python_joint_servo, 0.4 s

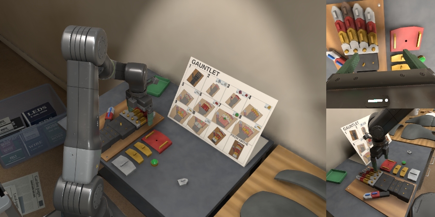R joints -36 38 92 0 50 33, 479 226 94, 0 0 -100, 6 -100 0, 110. Torso joints 446. Base. Camera -113 -556 1057, 49 53 -69, 73 -68 0
arm.servo_j([-0.633, 0.660, 1.599, -0.001, 0.880, 0.575])
arm.gripper.move(0.110)
torso.move(0.446)
base.move(0.000, 0.000, 0.000)

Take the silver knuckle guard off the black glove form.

arm.servo_j([-0.742, 0.741, 1.522, 0.003, 0.875, 0.681])
